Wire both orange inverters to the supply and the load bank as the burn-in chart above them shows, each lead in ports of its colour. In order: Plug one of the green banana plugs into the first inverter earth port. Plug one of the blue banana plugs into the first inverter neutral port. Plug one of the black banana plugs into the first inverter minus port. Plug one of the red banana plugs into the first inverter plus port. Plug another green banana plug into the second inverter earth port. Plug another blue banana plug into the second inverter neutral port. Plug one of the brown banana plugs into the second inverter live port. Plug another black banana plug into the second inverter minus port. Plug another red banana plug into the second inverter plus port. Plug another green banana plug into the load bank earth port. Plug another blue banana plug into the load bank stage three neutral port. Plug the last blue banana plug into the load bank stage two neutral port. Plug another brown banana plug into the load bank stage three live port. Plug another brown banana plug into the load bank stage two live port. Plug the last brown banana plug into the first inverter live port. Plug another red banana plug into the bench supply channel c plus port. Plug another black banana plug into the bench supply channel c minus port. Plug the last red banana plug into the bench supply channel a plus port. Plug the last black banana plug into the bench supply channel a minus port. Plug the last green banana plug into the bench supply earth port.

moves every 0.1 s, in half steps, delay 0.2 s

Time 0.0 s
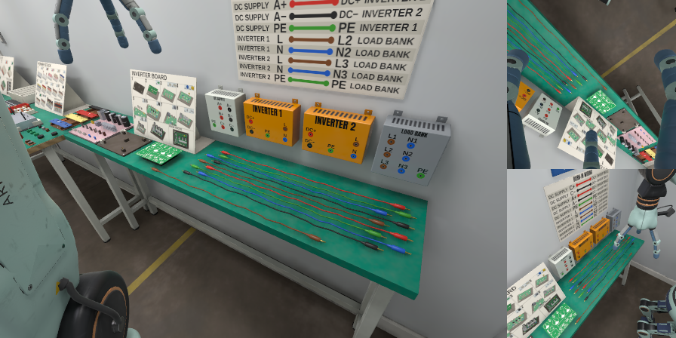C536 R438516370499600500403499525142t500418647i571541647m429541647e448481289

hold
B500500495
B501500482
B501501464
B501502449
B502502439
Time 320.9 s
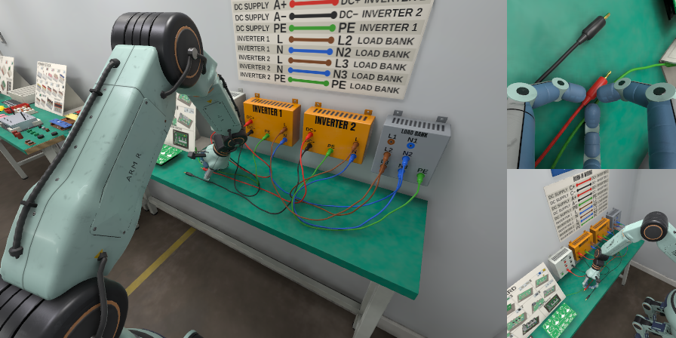C536 R453629429452579538523470592015t500485632i513508632m487509632e466517349

hold
Rt500505500m503495500
Rt500505500i499499500m504496500
R497508500t500500499m504496500
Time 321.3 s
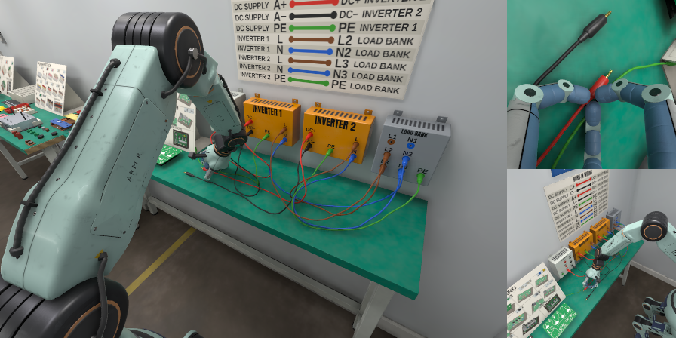C536 R453630429452579538523470592009t500489633i511507633m490508633e466517349

Rt500501499i498498499m501498499
Rt500505497i494495496m505495496
hold
Ri493496496m505495496
Rt500506496i493496496m506494495
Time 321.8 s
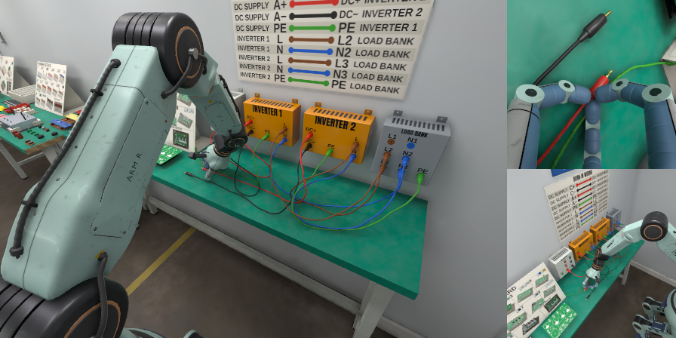C536 R453630429452579538523469592007t500490633i511507633m492507633e466517349

hold
Ri493496497m507494494
Rt500507495i493496496m508493493
hold
Rt500508495i494496496m509492492
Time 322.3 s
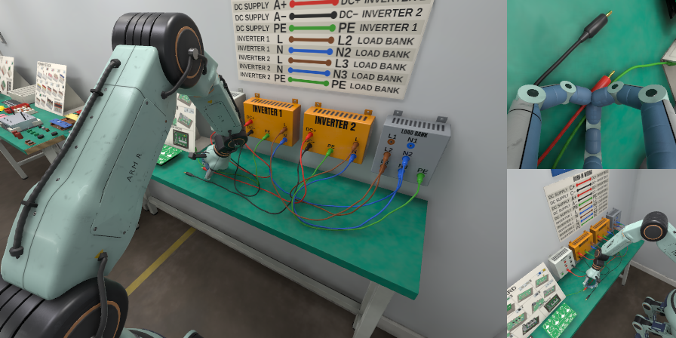C536 R453630429452579538523469592002t500492633i507504630m492507633e466517349

hold
Rt500509494i493496495m510491491
R496502502
R496494502t500510493i492495494m511490490
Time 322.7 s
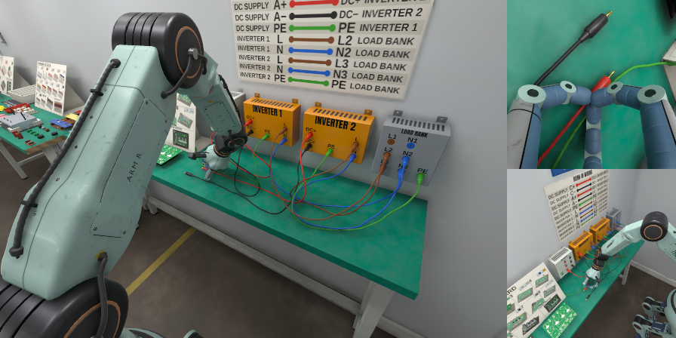C536 R453630429452579538523469592001t500492633i506504630m492507633e466517349

R497486500i491494493m512490489
R498482499t500511492m513490488
R500476497t500510493m512490489
R497472495
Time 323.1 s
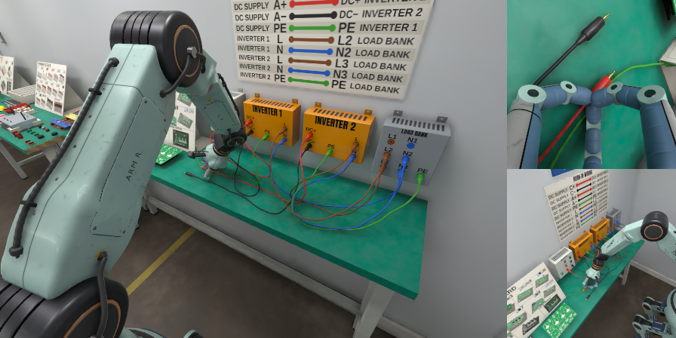C536 R453629430452579538523470592001t500492633i506504630m492508633e466517348

R495478493
R497488495
hold
hold
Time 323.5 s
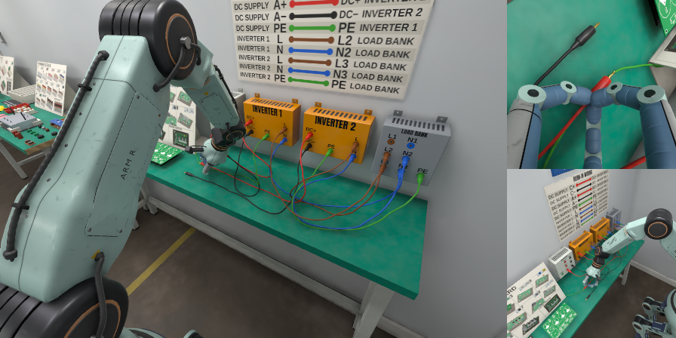C536 R452623428452579538523469592001t500492633i506504630m492507633e465513345

R500478500504500498500
R497450497507500498500
R495420493508502496500
R494404495505504497500
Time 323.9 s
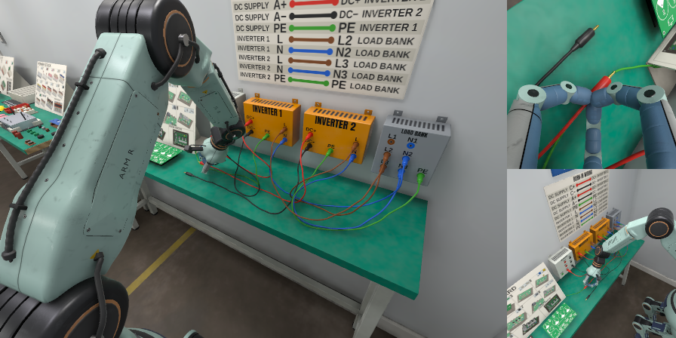C536 R452621428453579539523468592001t500492633i506504630m492507633e465511344

R494398501495516496500
R495408506483530496500
R496430515477538496500t500511492i490494493m513489488
R498450522477542496500t500512491i489493491m515489486
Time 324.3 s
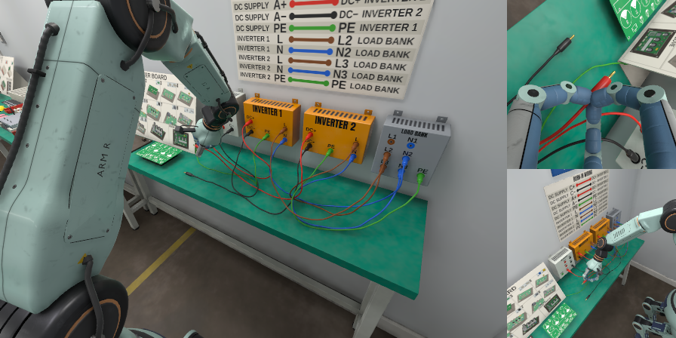C536 R451604427456579543525465590001t500492633i506504630m492507633e460500333

R501464524478546495500i490493492m514489487
R502470525481548495500t500511492i491494493m513490488
R502474525487548494500
R502478525491550492500
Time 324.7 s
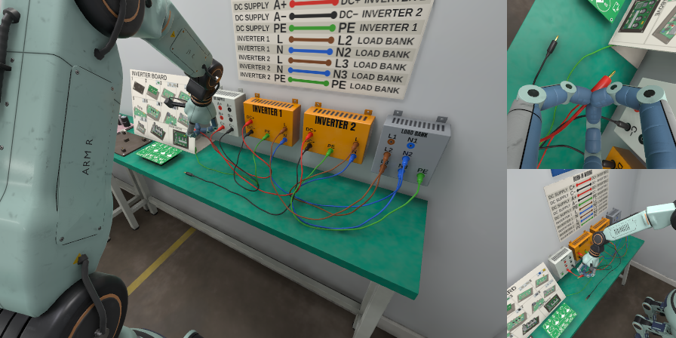C536 R451590431473588540554479582001t500492633i505504630m492507634e455497330

R501478527495550493500
R502478525499550494500t500512491i489493492m514489487
R505478525505550494500t500511492i490494493m513490488
R504476527508550494500i490494492
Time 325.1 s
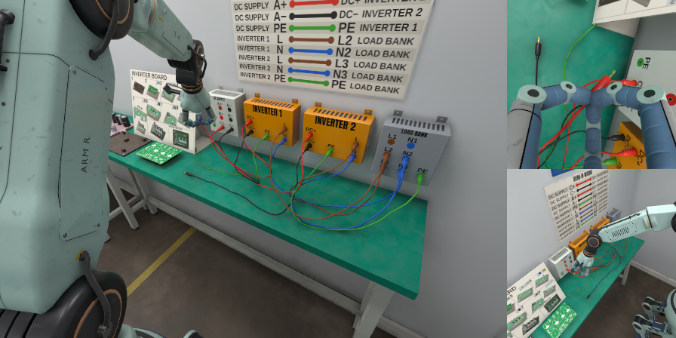C536 R452584436491592539579482559001t500492633i505504630m492507634e452497331

R502480525511548496500t500513490i488493490m515488485
R504482524514548496500t500514489i487492489m517487484
R505486525518548497500t500513490i488493490m515488485
R507490526520546498500t500512491i490493492m513489487
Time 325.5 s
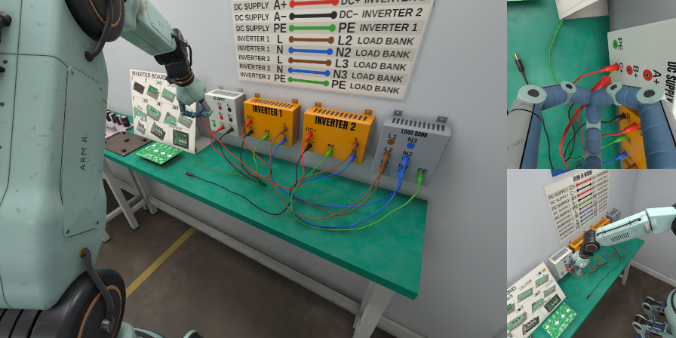C536 R454580442511589543594477525001t500492633i505504630m493507634e448498333

R508498525518542500500t500513490i488493490m515488485
R509504523518534500500t500514489i487492489m517487484
R512512520511520499500t500515489i486491488m517487483
R512516520503510500500t500514490i488492490m516488485
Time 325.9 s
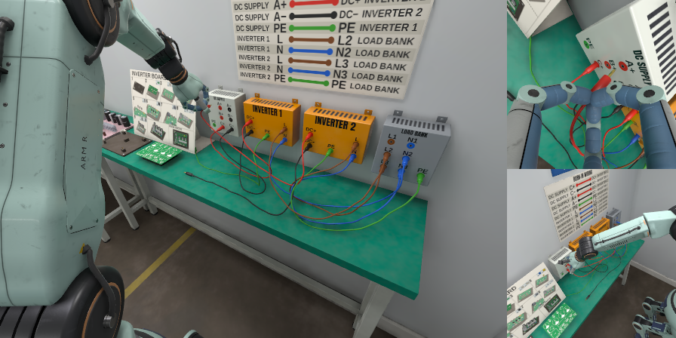C536 R456577448528583548596475488001t500492633i505504630m493507634e445500336

R508512512t500511492i491494493m513490488
Rm513489488
R500498500501500498500i490493492
hold
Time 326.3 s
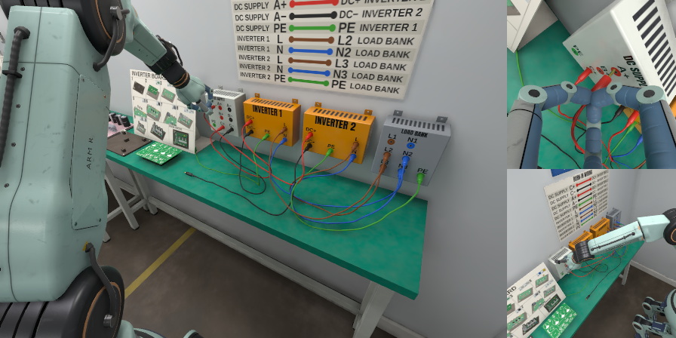C536 R458580452533581549594475478000t500492634i505504631m493507634e445503339

hold
R506506499499504504500
R511510499499508510500
R511510499499506507500
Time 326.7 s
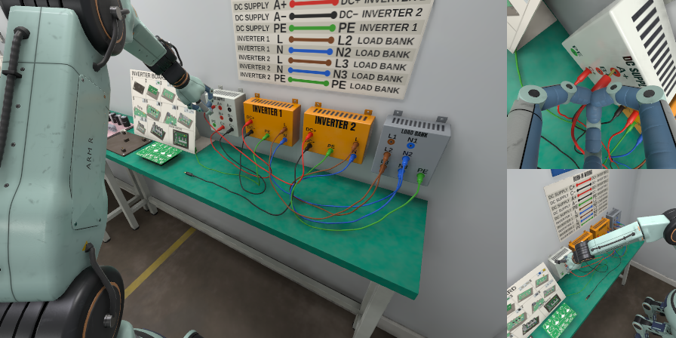C536 R458580452533581549594475477000t500492634i505504631m493507634e445503339

R507508501
R506508502
R506506502
R506504505
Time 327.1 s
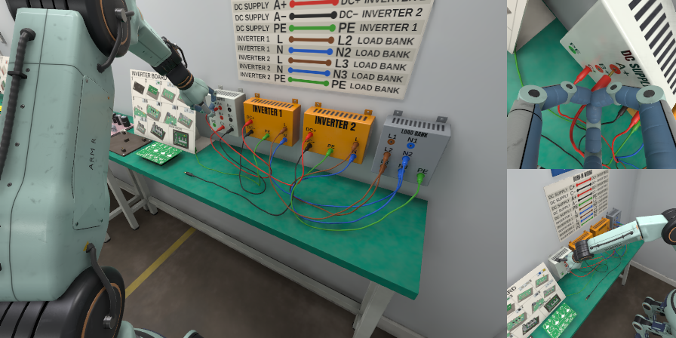C536 R460582452531582547594479474000t500492634i505504631m493507634e446503340

R505500507
R503500505t500512491m514489487
Rt500513490i488492490m515488485
R503500503t500515489i487491489m517487483
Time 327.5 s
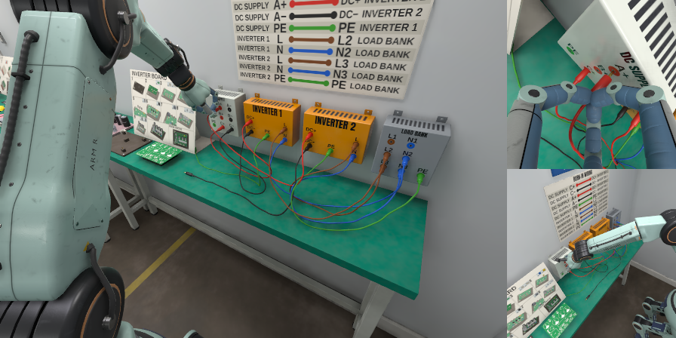C536 R461582453531582547594479474000t500492634i505504631m493507634e446504341

Rt500515488i486491487m518487482
hold
R505500507
R507500511
R510500513503500500500
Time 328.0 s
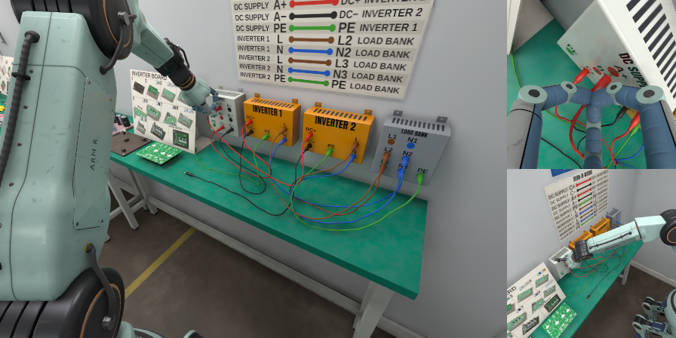C536 R461582453531582547594479474000t500492634i505504630m493507634e446504341

R510500513
R511500515
R512502517
R510504516
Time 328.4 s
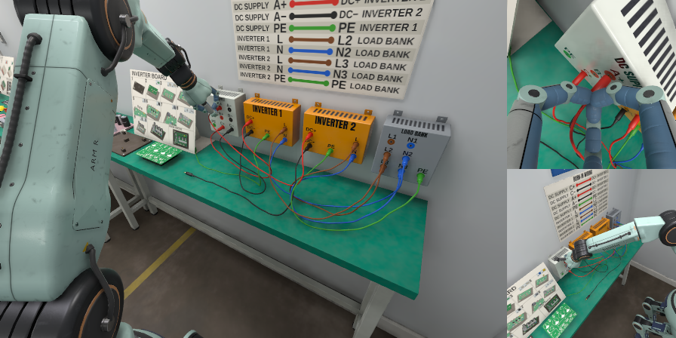C536 R462582454531582548594479474000t500492634i505504630m493507634e446505342

R510500513501500498500i486491488
hold
R510502513m518487482
hold
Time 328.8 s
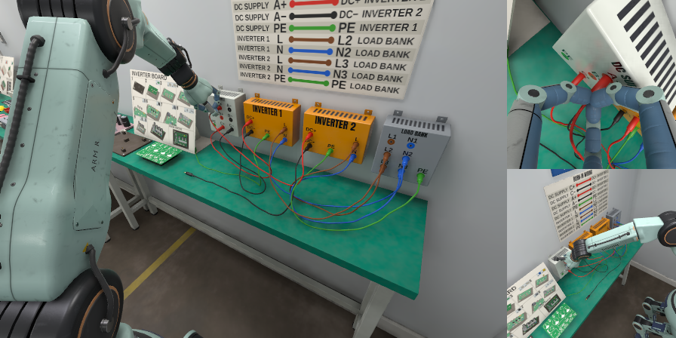C536 R463582455532582548594479474000t500492633i505504630m492507634e446506343

hold
R503502505t500514490i488492490m516488484
R500502500t500505494i496497496m508493491
R500502497t500496498i505502501m498499497
R500502497t500492499i509504502m494501498
R495496493t500492500i510506503m493501499
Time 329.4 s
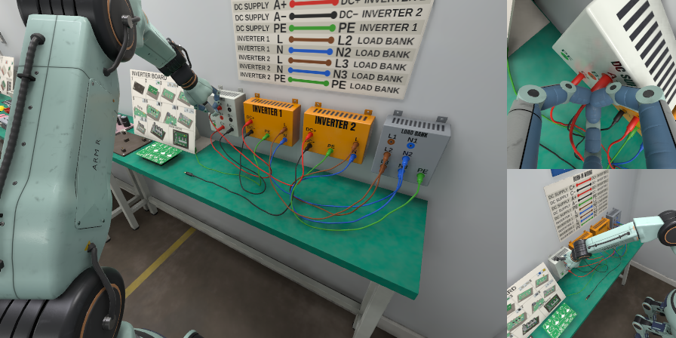C536 R463582455532581549594479474001t500491633i505503630m492507634e446505342

R491490490i508505503m494502501
R487478479499496502500t500498500i503502501
R482470469496488502500m499500500
R476478460489470504500t500501500
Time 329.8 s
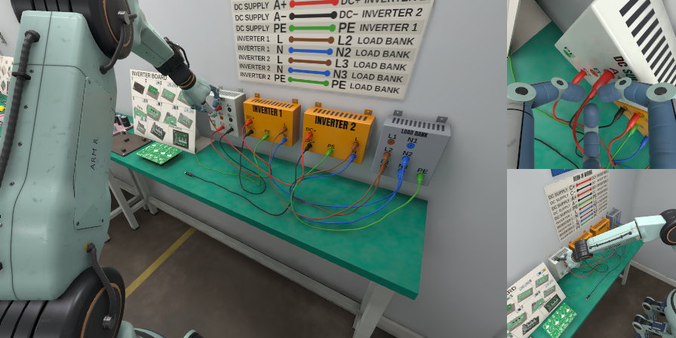C536 R462581453532581549594479474017t500483633i515508633m486508632e446504341

R475496455482450506500i499499500
R476514454481440505500
R476524454484438507500m501500500
R476530454488440508500
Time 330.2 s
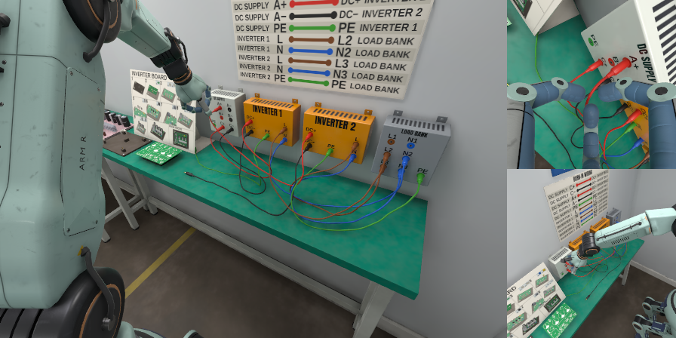C536 R456578444516586548598480503017t500484632i514508633m486508632e447498333

R476534454492438509500
R474536453499436510500
R474538450508436509500
R474538450515440507500
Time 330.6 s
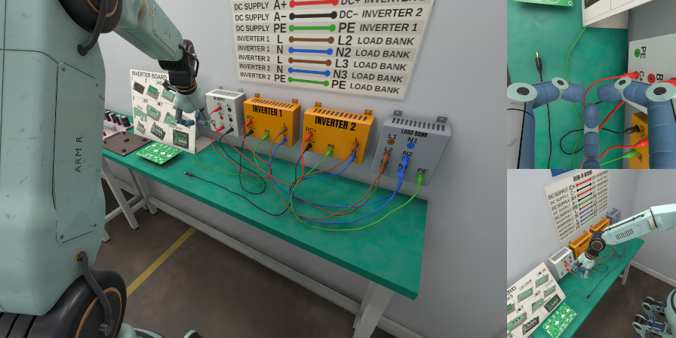C536 R449585434490590543587486548016t500484632i514508633m486508632e451495328

R471540450522440505500
R473546457528444500500
R478556464531448497500
R485580480525458495500
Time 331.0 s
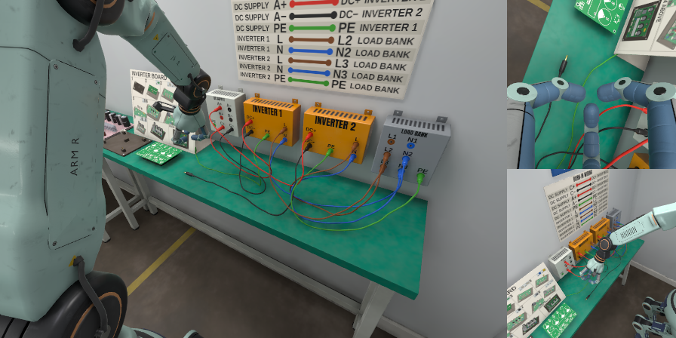C536 R443592425469584545562482576016t500484632i514508633m486508632e454493324

R494600498515472494500
R498598509503486497500
R501580511494496501500
R504560508494498501500
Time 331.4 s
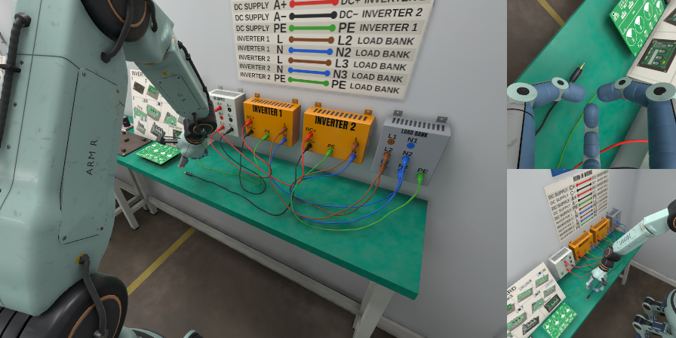C536 R439611421457577548535465587016t500484632i514508633m486508632e457498331

R503540505494500501500
R502520501
R500506500
hold
